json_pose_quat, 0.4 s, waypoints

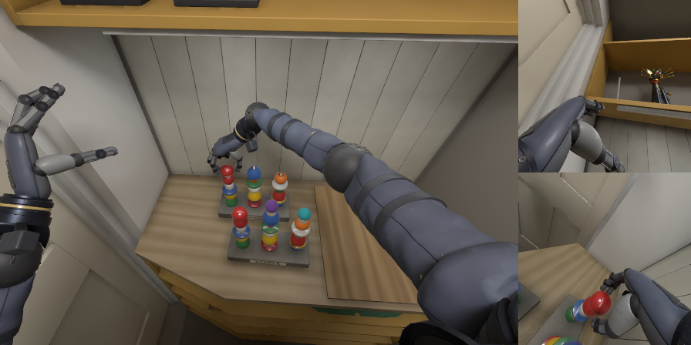R 677 -52 220, -1 0 -100, 22 97 0, 50, tips 14 14 124, 24 79 126, 6 79 125, -10 41 66, -21 40 59. L 517 183 554, 72 -69 -3, -41 -39 -82, 96, tips 15 12 123, 21 -106 124, 4 -106 125, -13 -107 122, -28 -104 102. Camera 127 -20 787, 66 -17 -73, -25 -97 0
{"right": {"position": [0.677, -0.052, 0.220], "rotation": [0.004, -0.113, -0.994, 0.001], "gripper": 0.050, "thumb": [0.014, 0.014, 0.124], "index": [0.024, 0.079, 0.126], "middle": [0.006, 0.079, 0.125], "ring": [-0.010, 0.041, 0.066], "little": [-0.021, 0.040, 0.059]}, "left": {"position": [0.517, 0.183, 0.554], "rotation": [0.072, -0.466, 0.548, -0.691], "gripper": 0.096, "thumb": [0.015, 0.012, 0.123], "index": [0.021, -0.106, 0.124], "middle": [0.004, -0.106, 0.125], "ring": [-0.013, -0.107, 0.122], "little": [-0.028, -0.104, 0.102]}}

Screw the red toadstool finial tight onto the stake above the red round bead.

{"right": {"position": [0.677, -0.051, 0.221], "rotation": [0.001, -0.040, -0.999, 0.000], "gripper": 0.051, "ring": [-0.010, 0.041, 0.065], "little": [-0.021, 0.039, 0.059]}}
